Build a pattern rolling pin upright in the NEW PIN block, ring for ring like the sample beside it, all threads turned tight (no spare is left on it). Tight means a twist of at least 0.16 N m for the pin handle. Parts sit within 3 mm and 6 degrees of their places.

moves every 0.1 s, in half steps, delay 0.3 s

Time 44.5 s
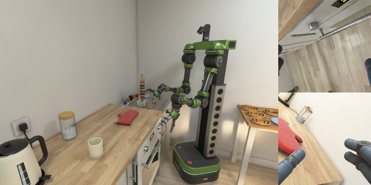C516 R520611622414490450473426562062t500460645i512539647m488539647e642619694 L552643504445574460559568544126t500575645i512426647m488426647e639613568

R504504530509494502500
R508506558519488504500
R512508587528482508500
R513508602533478514500
R512508608536478515500
R512508608538476517500
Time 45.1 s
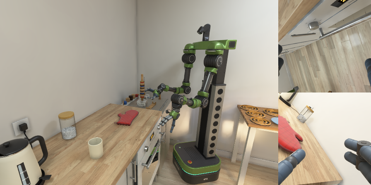C516 R521612625415491447472423558062t500460645i512539647m488539647e643619695 L552643504445574460559568544126t500575645i512426647m488426647e639613568

R510508608538476517500
R510510608539476519500
R510510610539476519500
R510510610539476519500
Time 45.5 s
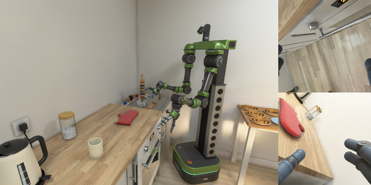C516 R523613642423497436472411537062t500460645i512539647m488539647e644619695 L552643505445574460559568544126t500575645i512426647m488426647e639613568

R509510614538476517500
R510512616536476517500
R510512618536476517500
R512514620538476517500
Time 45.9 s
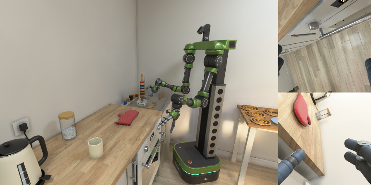C516 R525615660433505425479403513062t500460645i512539647m488539647e641619696 L552643504445574460559568544126t500575645i512426647m488426647e639613568

R512514620538474517500
R513514622538474517500
R513514622538474515500
R512512620538474515500
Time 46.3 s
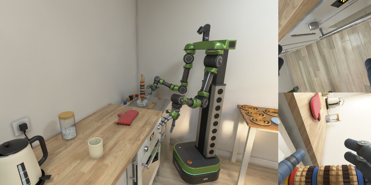C516 R526618679444515419488401490062t500460645i512539647m488539647e634618699 L552643505445574460559568544126t500575645i512426647m488426647e639613568

R510512618538474515500
R510512616538474515500
R507514613538474515500
R504514609538474515500
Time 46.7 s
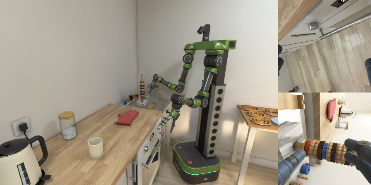C516 R529621699454528416500405468062t500460645i512539647m488539647e627617704 L552643505445574460559568544126t500575645i512426647m488426647e639613568

R499514604538474515500
R494514601539474512500
R489514596539474512500
R482516591539474512500
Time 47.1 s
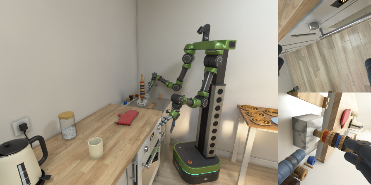C516 R530623719464543417515415450062t500460645i512539647m488539647e620614712 L552643505445574460559568544126t500575645i512426647m488426647e639613568

R477518586539474512500
R472518581539474512500
R465520577540474514500
R458520574540474514500
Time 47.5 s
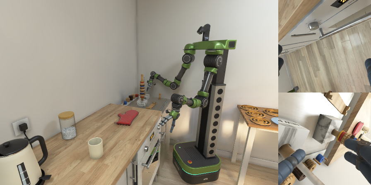C516 R528626735473558423530429436062t500460645i512539647m488539647e614611718 L552643505445574460559568544126t500575645i512426647m488426647e639613568

R451522569539474512500
R446522566539476512500
R439522562539476512500
R434522556540476514500
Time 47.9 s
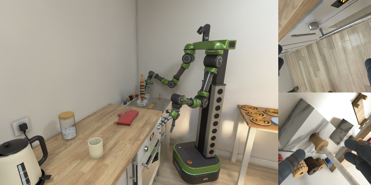C516 R522630749479572434545448428062t500460645i512539647m488539647e608607723 L552643505445574460559568544126t500575645i512426647m488426647e639613568

R427524554540476514500
R423526551542478514500
R417532546542478514500
R416536540540480514500
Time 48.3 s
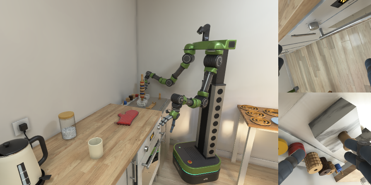C516 R512635760483584449559467426062t500460645i512539647m488539647e601602727 L552643505445574460559568544126t500575645i512426647m488426647e639613568

R429542531533484512500
R445540521526488509500
R470528512
hold
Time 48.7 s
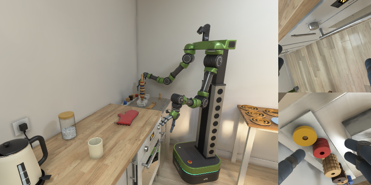C516 R499640769482593467571489430062t500460645i512539647m488539647e594596729 L552643505445574460559568544126t500575645i512426647m488426647e639613568

R498502500
hold
hold
hold
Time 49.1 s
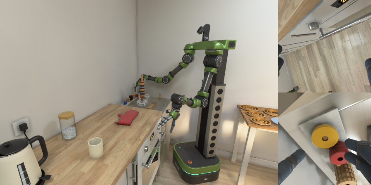C516 R491646772480595476575499433062t500460645i512539647m488539647e590593729 L552643505445574460559568543126t500575645i512426647m488426647e639613568

hold
R502498498
R503498495
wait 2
R502496498
hold
